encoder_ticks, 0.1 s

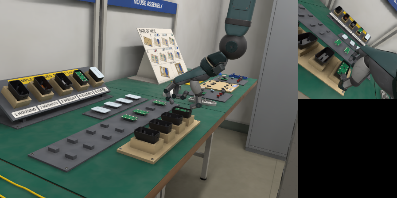R joints 84 48 128 -36 5, 125 -455 56, 6 -4 -100, 3 -100 4, 33, tips 15 14 109, 15 81 110, 7 44 73. Torso joints 730. Base. Camera 906 -168 310, -85 -44 -28, -48 87 8
3005,2598,3507,1640,2109,33,15,14,109,15,81,110,7,44,73,730,0,0,2048

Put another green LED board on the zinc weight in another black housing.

3021,2583,3466,1697,2100,33,15,14,109,15,80,110,7,44,73,729,0,0,2048
